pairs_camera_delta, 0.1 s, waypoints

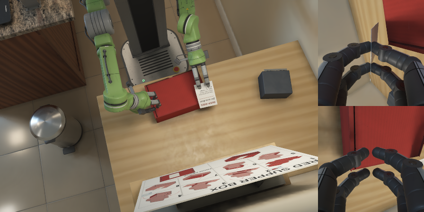R -24 -9 1161, 50 5 87, 76 -50 -41, 4, tips 18 -10 147, 18 10 147, -18 10 147, -18 -10 146. L 185 -89 1154, 28 92 27, 13 -32 94, 0, tips 19 4 144, 18 -5 146, -18 -5 145, -18 5 145. Base. Camera 1253, -8 -29 -95

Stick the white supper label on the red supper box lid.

R: position x=+1 y=+0 z=-1 rotation rx=-0.4 ry=-0.2 rz=-0.6 grip=+1 thumb thumb_x=+0 thumb_y=+0 thumb_z=+0 index index_x=+0 index_y=+0 index_z=+0 middle middle_x=+0 middle_y=+0 middle_z=+0 ring ring_x=+0 ring_y=+0 ring_z=+0 | L: position x=-120 y=-22 z=+8 rotation rx=-11.7 ry=-10.1 rz=-4.8 thumb thumb_x=+0 thumb_y=-26 thumb_z=-17 index index_x=+0 index_y=+42 index_z=-34 middle middle_x=+0 middle_y=+40 middle_z=-31 ring ring_x=+0 ring_y=-38 ring_z=-29 | base forward=-1 left=+1 turn_left=+0.0
